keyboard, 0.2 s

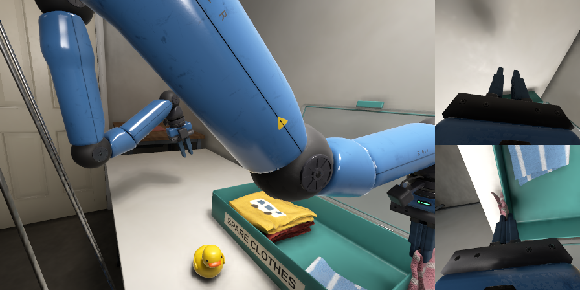R 410 265 339, 9 99 -5, -49 9 86, 3. L -114 229 825, 29 94 17, 81 -34 48, 20. Base. Camera 1169, 1 22 97, 100 -6 0

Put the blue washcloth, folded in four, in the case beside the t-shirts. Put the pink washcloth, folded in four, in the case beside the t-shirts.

R> a6 f1 w11 k2 l1
